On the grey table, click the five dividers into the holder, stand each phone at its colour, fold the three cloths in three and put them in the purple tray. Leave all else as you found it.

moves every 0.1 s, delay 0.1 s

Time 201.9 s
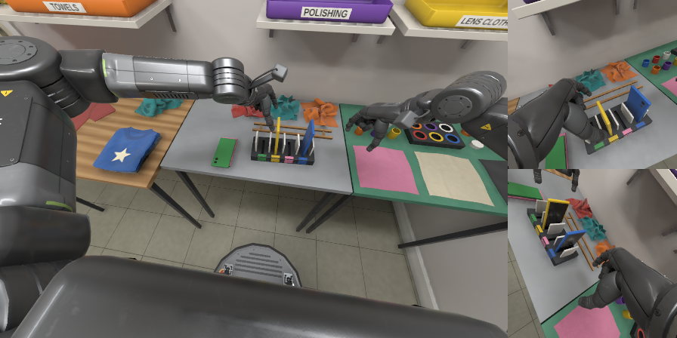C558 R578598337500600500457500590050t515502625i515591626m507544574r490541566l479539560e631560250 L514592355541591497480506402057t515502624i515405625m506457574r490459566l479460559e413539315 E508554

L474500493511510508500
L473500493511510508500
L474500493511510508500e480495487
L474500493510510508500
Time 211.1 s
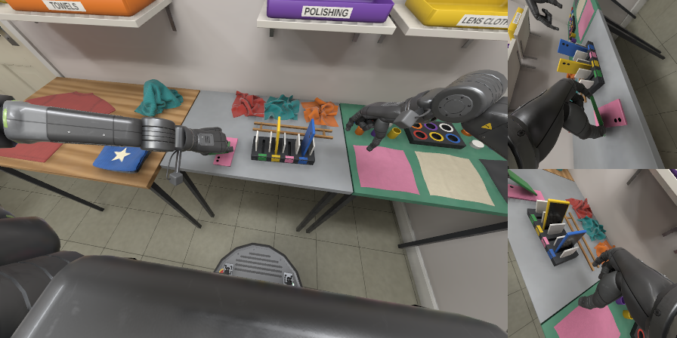C558 R578597337500600500457500590050t515502625i515591626m507544574r490541566l479539560e631559250 L469614339494590543401501484043t515493625i516415626m506455563r490458556l478458551e382536292 E508554

L503485504488491497500e505491503
L503485505488491497500e504494503
L504485505488491497500e502499503
L504485505489491496500e502504503
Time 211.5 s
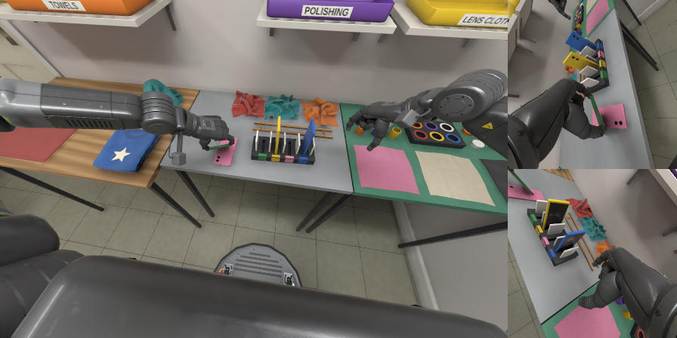C558 R578597337500600500457500590050t515502625i515591626m507544574r490541566l479539560e631559250 L470609341493596527404500473043t515493625i516415626m506455563r490458556l478458551e384533293 E508554

L503485506490491496500e502504503
L502484507490490496500e502504503
L503483508491489495500e502499502
L503484508492489495500
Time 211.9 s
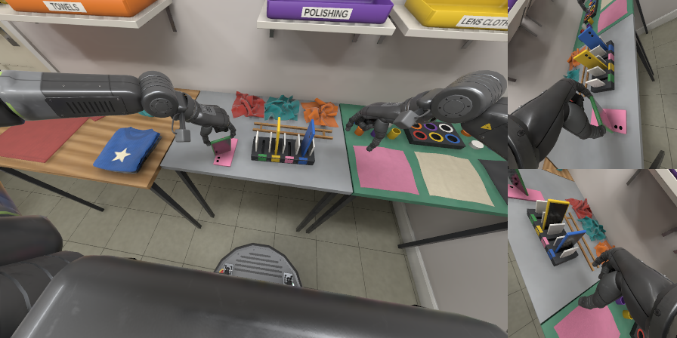C558 R579597337500600500457500590050t515502625i515591626m507544574r490541566l479539560e631560250 L472603344497600509410501457043t515493625i516415626m506455563r490458556l478458551e385535295 E508554

L502484508492489495500
L502483508492488495500
L502484507492488495500
L503484508493489495500
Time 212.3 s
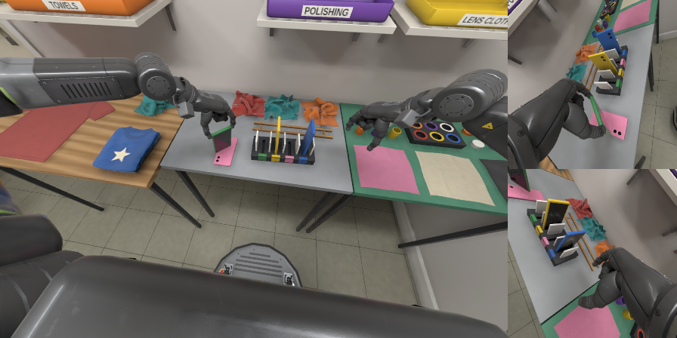C558 R578597336500600500457500590050t515502625i515591626m507544574r490541566l479539560e631559250 L474596347504600497418501442043t515493625i516415626m506455563r490458556l478458551e386533295 E508554

L504484507493489495500
L504485507494488494500
L505485506496487494500
L506485505497487494500
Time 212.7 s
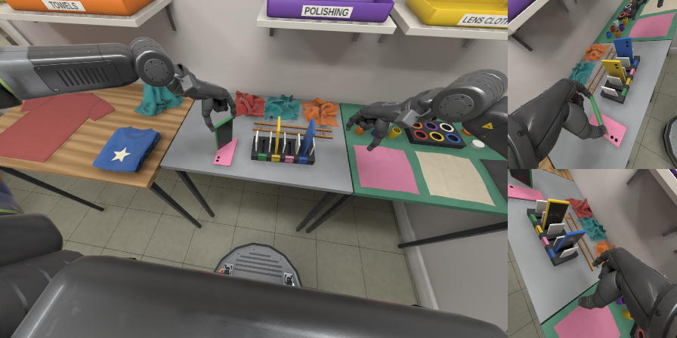C558 R578597336500600500457500590050t515502625i515591626m507544574r490541566l479539560e631559250 L476591350512599489428501430043t515493625i516415626m506455563r490458556l478458551e387532296 E508554

L506484504497487494500e502491499
L506485504497487493500e502492499
L506485505497487493500e503493500
L506486504497487494500e503493500
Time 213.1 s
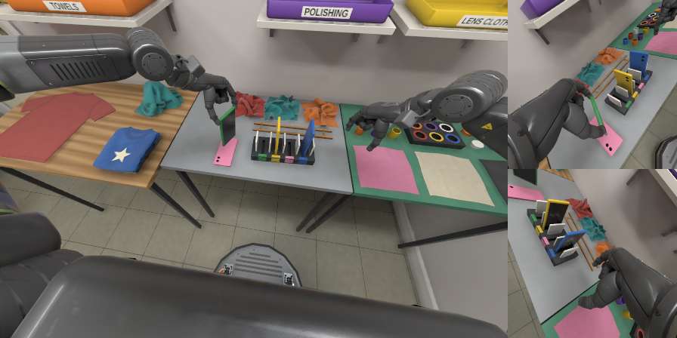C558 R579597337500600500457500590050t515502625i515591626m507544574r490541566l479539560e631559250 L479585352524596488444504418043t515493625i516415626m506455563r490458556l478458551e388529296 E508554

L508487504497487494500e506492502
L512489504497488494500
L516492503497490495500
L519495503498491496500t503471496r499499500
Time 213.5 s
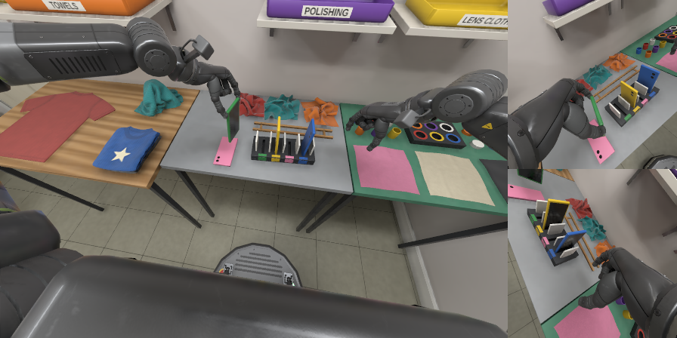C558 R578597336500600500457500590050t515502625i515591626m507544574r490541566l479539560e631559250 L485580354535593488461503408043t515493625i516415626m506455563r490458556l478458551e391525297 E508554

L522498503498491496500
L523499503498491496500
L524498503498492496500
L524498503498492496500e520494512
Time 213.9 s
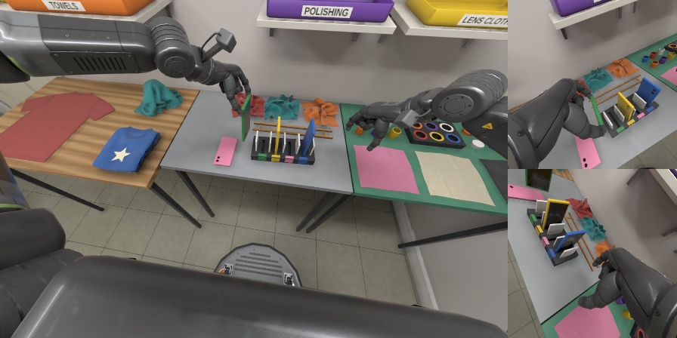C558 R578597336500600500457500590050t515502625i515591626m507544574r490541566l479539560e631559250 L494580356541591490472502404043t516493624i516415625m506455563r490457556l478458551e396523301 E508554

L523499503499492496500e520494511
L520499502499492496500e518497510
L517499501498493496500e516499509
L513498501499495497500
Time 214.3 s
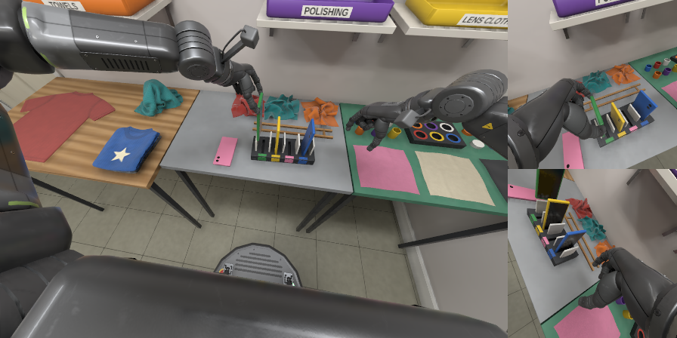C558 R578597336500600500457500590050t515502625i515591626m507544574r490541566l479539560e631559250 L504580357547588493484500401043t516493624i515415625m506455563r489457556l478458551e404521305 E508554

L508499501500497498500
L503499500
hold
L499498499500500500500
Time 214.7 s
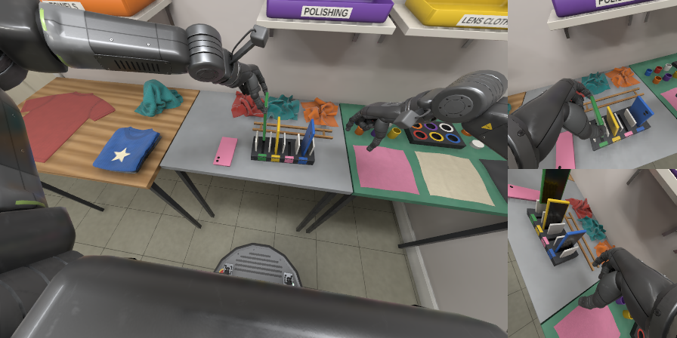C558 R578597336500600500457500590050t515502625i515591626m507544574r490541566l479539560e631559250 L507580358549587494487500401043t516493624i515415625m506455563r489457556l478458551e408521308 E508554

hold
hold
hold
hold
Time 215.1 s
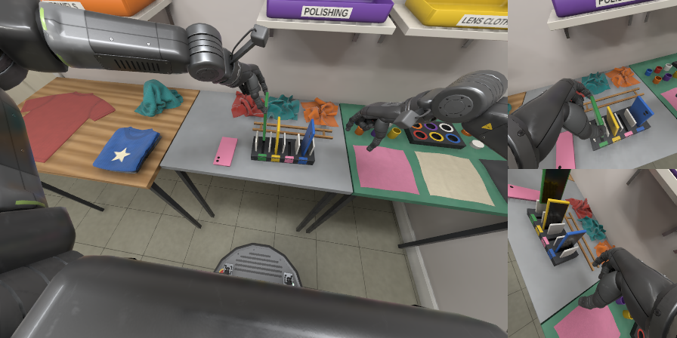C558 R578597336500600500457500590050t515502625i515591626m507544574r490541566l479539560e631559250 L507580358549587494487500401043t516493624i515415625m506455563r489457556l478458551e408521308 E508554

L498498498
L497498498
hold
hold
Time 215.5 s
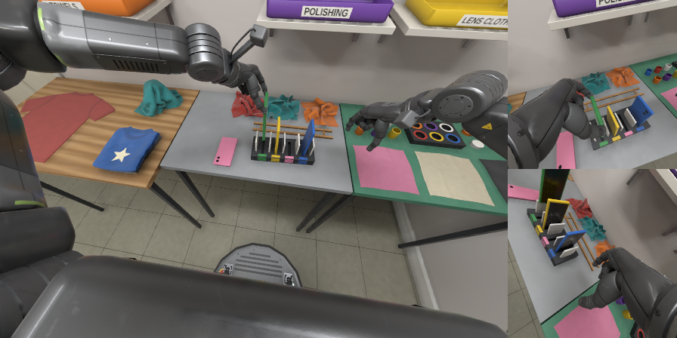C558 R578597336500600500457500590050t515502625i515591626m507544574r490541566l479539560e631559250 L507580358549587494487500401043t516493624i515415625m506455563r489457556l478458551e408521307 E508554

L499499499
hold
L499502499t501472497
L500505499
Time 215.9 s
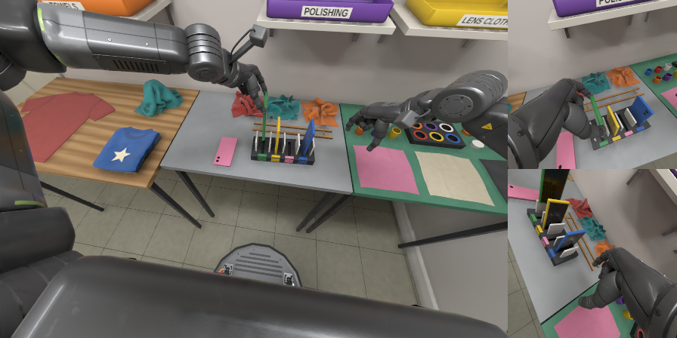C558 R578597336500600500457500590050t515502625i515591626m507544574r490541566l479539560e631559250 L507580358549587494487500401043t516493624i515415625m506455563r489457556l478458551e408521307 E508554

L500508499
L500510499
L499513499
L499515499
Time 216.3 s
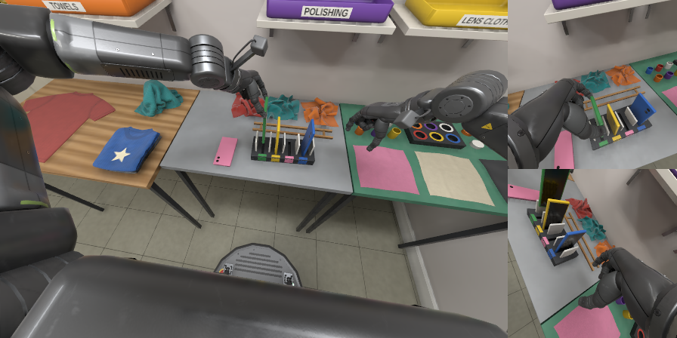C558 R578597336500600500457500590050t515502625i515591626m507544574r490541566l479539560e631559250 L507585358549587494487500401043t515493625i515415625m506455563r489457556l478458551e408524308 E508554

L499515499
L499515499e504507504
L499514499
L499513499
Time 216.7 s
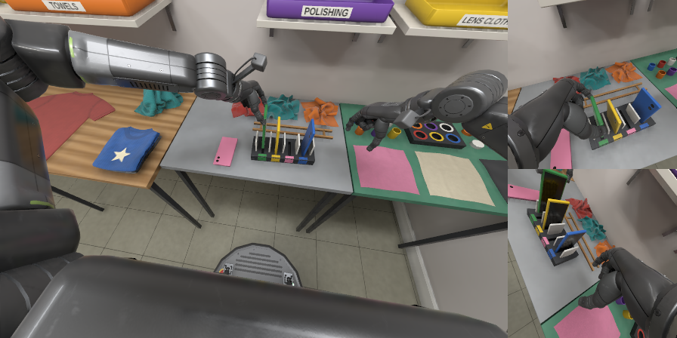C558 R578597336500600500457500590050t515502625i515591626m507544574r490541566l479539560e631559250 L507593358549587494487500401043t515493625i515415625m506455563r489457556l478458551e409528310 E508554

L499509499
L499506499
L499503499
hold
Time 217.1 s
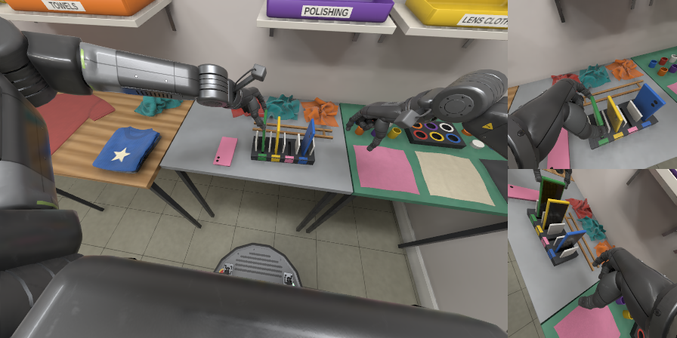C558 R578597336500600500457500590050t515502625i515591626m507544574r490541566l479539560e631559250 L507596358549587494487500401043t515493625i515415625m506455563r489457556l478458551e409530311 E508554

hold
L499499499500499500500
L500500499
L500500498
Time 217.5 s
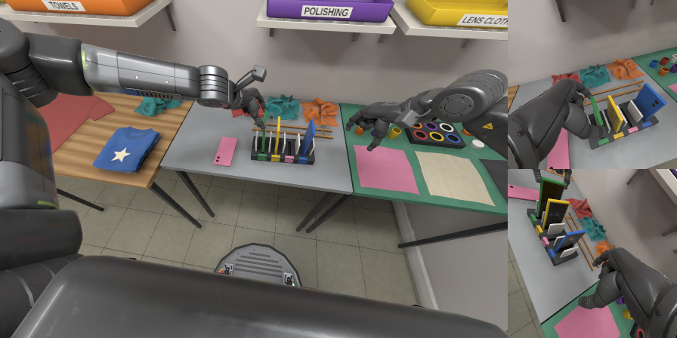C558 R578597336500600500457500590050t515502625i515591626m507544574r490541566l479539560e631559250 L507596358549587494488500401043t515493625i515415625m506455563r489457556l478458551e409531311 E508554

hold
L499500499
L499501499
L499501499
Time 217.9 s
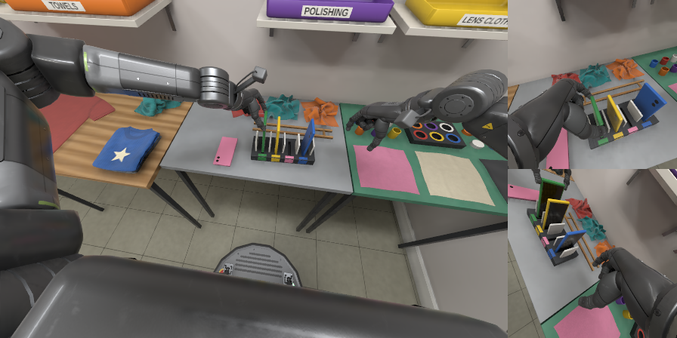C558 R578597336500600500457500590050t515502625i515591626m507544574r490541566l479539560e631559250 L507597358549587494488500401043t515493625i515415625m506455563r489457556l478458551e409531311 E508554

L499501499
L499501499
L499501499
L499500499
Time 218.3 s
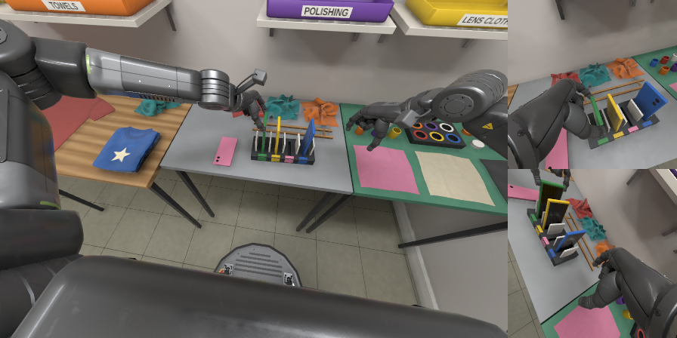C558 R578597336500600500457500590050t515502625i515591626m507544574r490541566l479539560e631559250 L507598357549587494488500401043t515493625i515415625m506455563r489457556l478458551e409532312 E508554

hold
hold
L499501499t503471496
L499504499
L499505499
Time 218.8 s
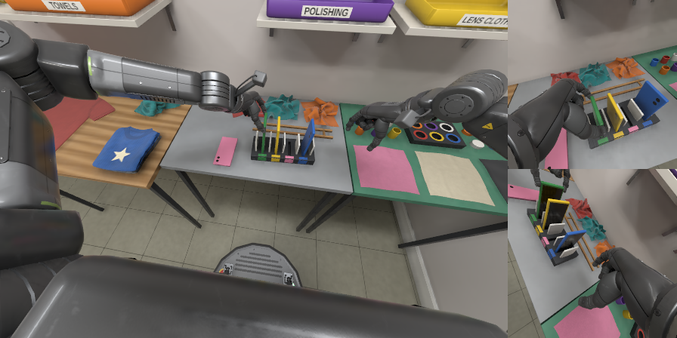C558 R578597336500600500457500590050t515502625i515591626m507544574r490541566l479539560e631559250 L507599357549587494488500401043t515493625i515415625m506455563r489457556l478458551e409533312 E508554

L499504499
L499504499
L499503499
L499502499
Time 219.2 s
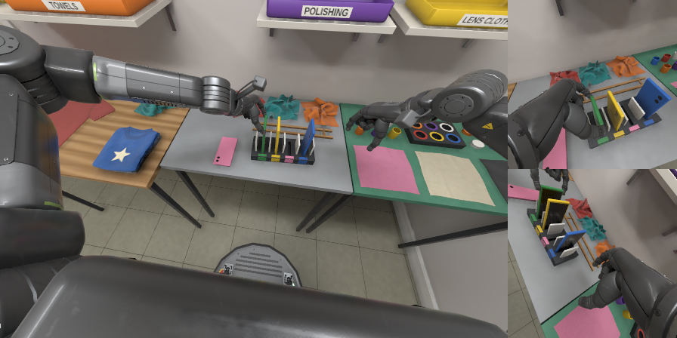C558 R578597336500600500457500590050t515502625i515591626m507544574r490541566l479539560e631559250 L507602357549587494488500401043t516493625i515415625m506455563r489457556l478458551e409535312 E508554

hold
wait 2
Lt501486499i500514499
Lt500501500i500501500
Li500499500
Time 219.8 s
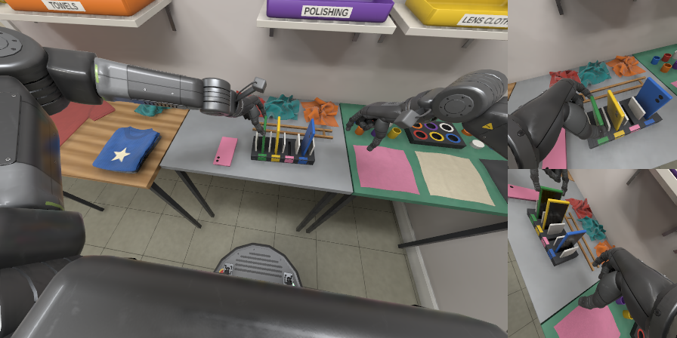C558 R578597336500600500457500590050t515502625i515591626m507544574r490541566l479539560e631559250 L507602357549587494488500401045t516495624i515413625m506455563r489457556l478458551e409535312 E508554

Lt500501500i500499500
Lt500501500i500498500
Lt500502500i500498500
Lt500507500i500492500m500501504r500502503l500501503
Lm500501507r501503504
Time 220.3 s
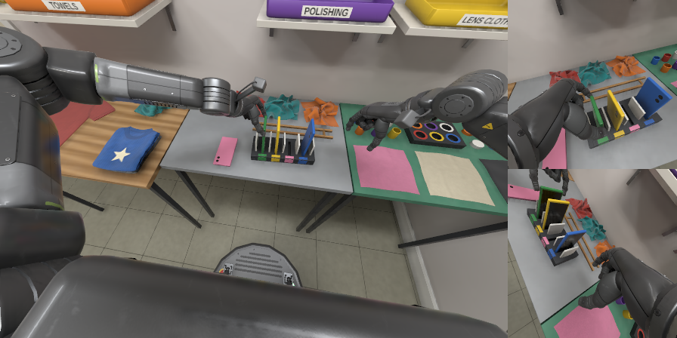C558 R578597336500600500457500590050t515502625i515591626m507544574r490541566l479539560e631559250 L507602357549587494488500401049t516497624i515410625m506455563r489457556l478458551e409535312 E508554

Lm500502507r500502506l501502506
Li500499500m500500506l501501503
Lm500500504l500500503
L499498500m500499503r500500502l500500502
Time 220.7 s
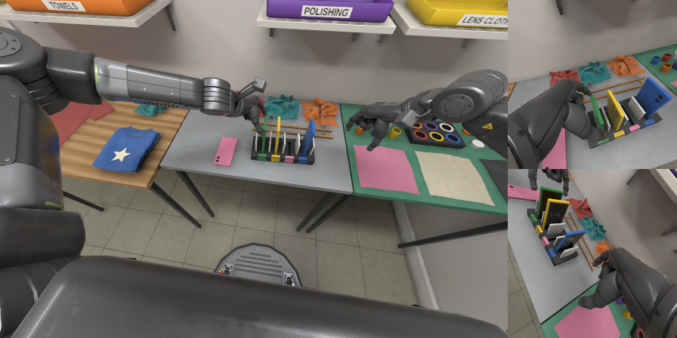C558 R578597336500600500457500590050t515502625i515591626m507544574r490541566l479539560e631559250 L507602357549587494488500401057t516503624i515404625m506457572r490460562l478460556e409535312 E508554

L499492499t499500500r500500502e501492499
L498485499r500500502e501488497
L497479499m500500501r500500502l501500501e497486495
L495478498501501501500e496486494
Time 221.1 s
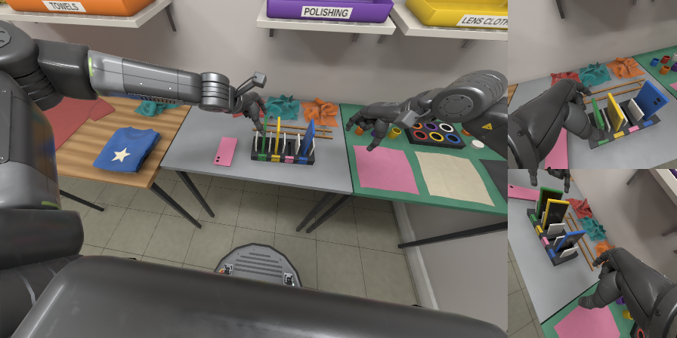C558 R578597336500600500457500590050t515502625i515591626m507544574r490541566l479539560e631559250 L507598358549587494488500401058t515503624i515404625m506456574r490460565l478460558e409532312 E508554

L492480497504503503500e494487493
L488486496506506505500l500501501e492489492
L485492495509508506500e489491491
L483498494510509507500e489497492
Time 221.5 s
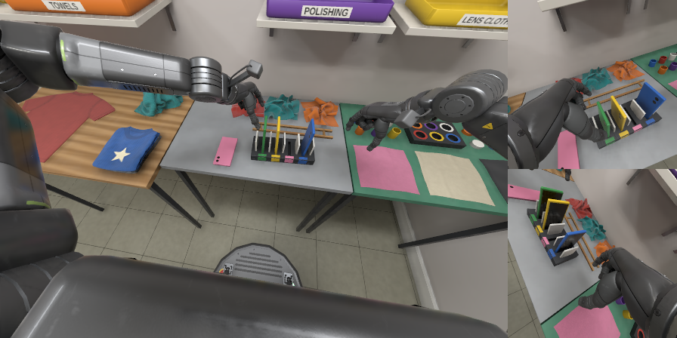C558 R578597336500600500457500590050t515502625i515591626m507544574r490541566l479539560e631559250 L502591356543590498480508402057t515503624i515404625m506456574r490460566l478461559e405526308 E508554

L482499494511509508500
L482501494510510509500
L482500493511510509500
L482500493511510508500
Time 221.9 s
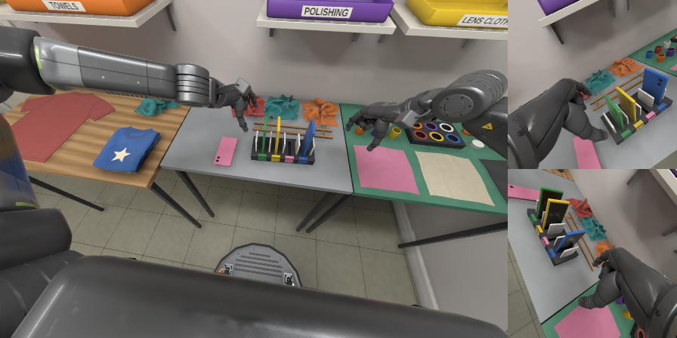C558 R578597336500600500457500590050t515502625i515591626m507544574r490541566l479539560e631559250 L494592355532595508465520408057t515503624i515404625m506456574r490460566l478461560e399526304 E508554

L482500493511510508500
L482500493510510508500
L482501493510509508500
L483501493511509508500e481510488
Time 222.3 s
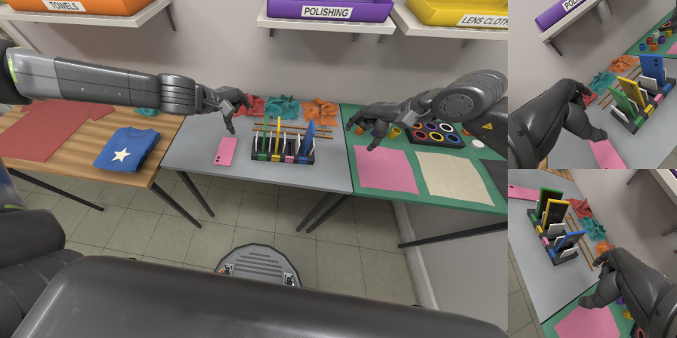C558 R578597337500600500457500590050t515502625i515591626m507544574r490541566l479539560e631559250 L487592353523596518451527417057t515503624i515404625m506456574r490460566l478461560e394526300 E508554

L482501493511510508500e482511487
L482501493510510508500e482511486
L484502493510510508500e484512487
L486505493511510508500e485513488
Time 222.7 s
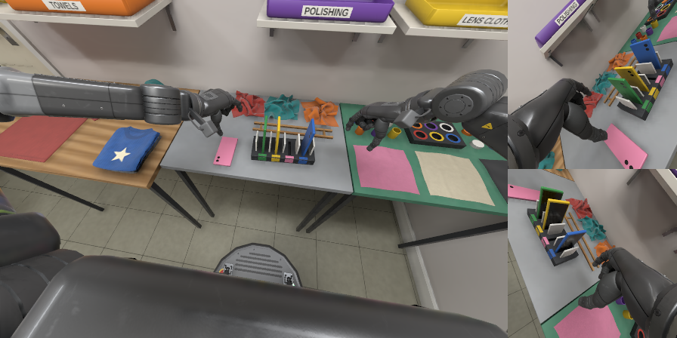C558 R578597337500600500457500590050t515502625i515591626m507544574r490541566l479539560e631559250 L479593350515594532434533432057t515503624i515404625m506456574r490460566l478461560e385532293 E508554

L489508493511510508500
L492512492511510508500
L494515493511509508500
L495516493510509508500
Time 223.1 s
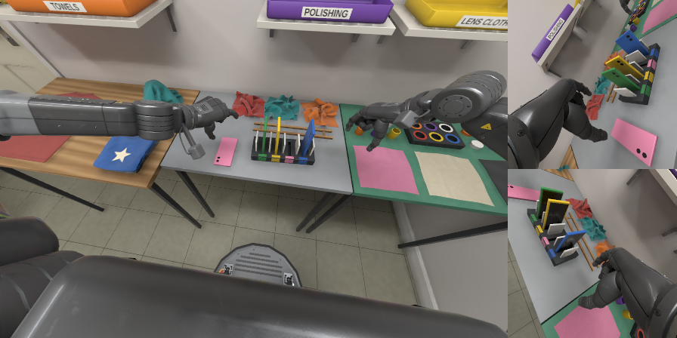C558 R579597337500600500457500590050t515502625i515591626m507544574r490541566l479539560e631560250 L475598349510589544423535447057t515503624i515404625m506456574r490460566l478461560e381536291 E508554

Re500501500 L496516493510510508500e494518496
L496516493511510508500
L495517492511510508500
L495516493511510508500
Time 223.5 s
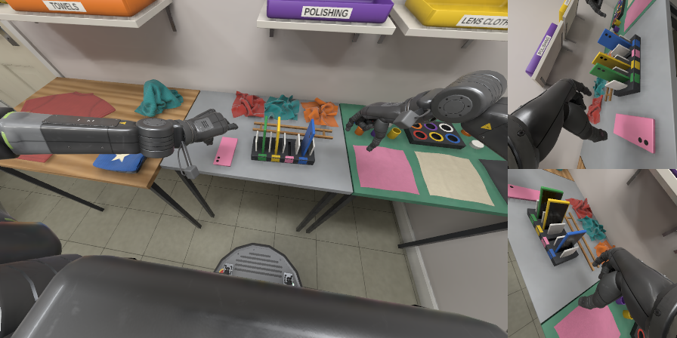C558 R579597337500600500457500590050t515502625i515591626m507544574r490541566l479539560e631560250 L473605346507582557412532464057t515503624i515404625m506456574r490460566l478461560e379543289 E508554

L495516493511509508500
L495516493511509508500
L495516493510510508500
L494517493510510508500
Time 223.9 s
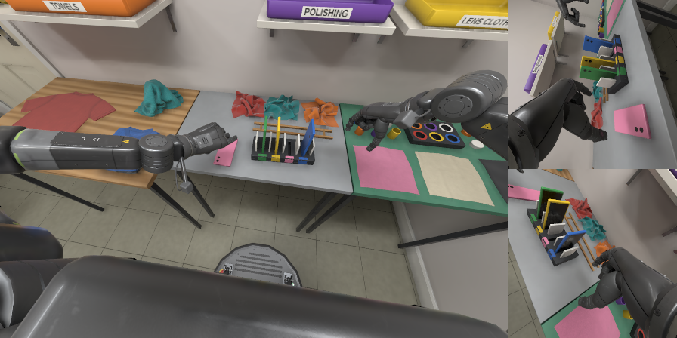C558 R578597337500600500457500590050t515502625i515591626m507544574r490541566l479539560e631560250 L471612344506573569405525482057t515503624i515404625m506456574r490460566l478461560e377549287 E508554

L495517493510510508500
L495516494511509508500
L495516494511509508500
L495516494511510508500
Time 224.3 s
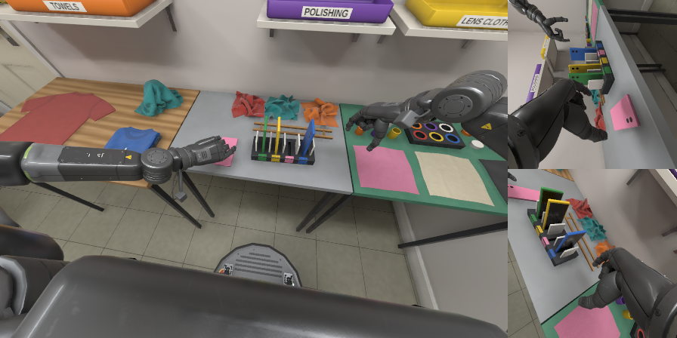C558 R579597337500600500457500590050t515502625i515591626m507544574r490541566l479539560e631560250 L469619342509562578401515499057t515503624i515404625m506456574r490460566l478461560e375554284 E508554

L495515494509509507500
L495514494508508507500
L496511496507506506500
L497507497506505504500
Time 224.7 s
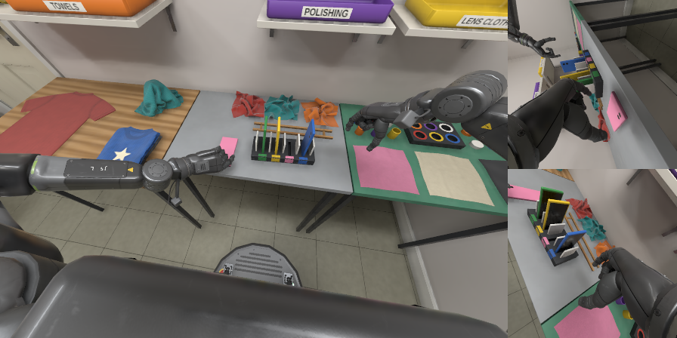C558 R579597337500600500457500590050t515502625i515591626m507544574r490541566l479539560e631560250 L467625340513551585401502514057t515503624i515404625m506456574r490460566l478461560e374559282 E508554

L499503498
hold
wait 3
L501499500
hold
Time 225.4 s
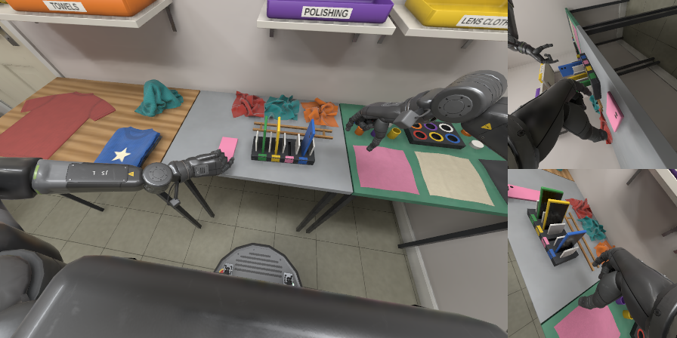C558 R579597337500600500457500590050t515502625i515591626m507544574r490541566l479539560e631560250 L467626339515549586401500517057t515503624i515404625m506456574r490460566l478461560e374560281 E508554

hold
hold
L500505501e503502504
L500511501e504504506
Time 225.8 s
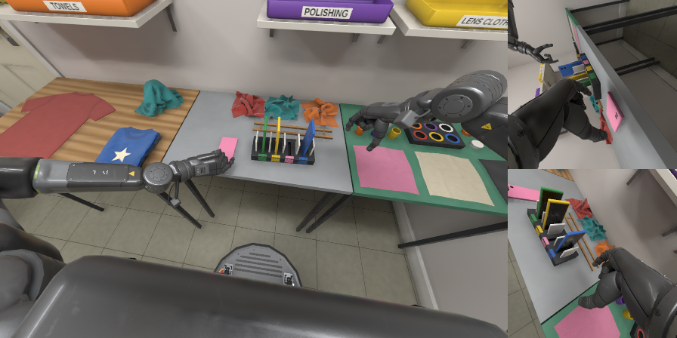C558 R579597337500600500457500590050t515502625i515591626m507544574r490541566l479539560e631560250 L467627340515549586401500517057t515503624i515404625m506456574r490460566l478461560e374560281 E508554

L500514502
L500514502
L500513502
L499513501
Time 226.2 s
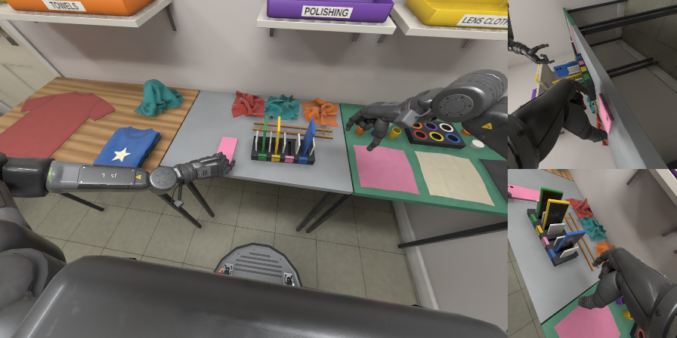C558 R578597337500600500457500590050t515502625i515591626m507544574r490541566l479539560e631560250 L467633340515549586401500517057t515503624i515404625m506456574r490460566l478461560e376562284 E508554

L500510500
L500507499
L500504500
hold
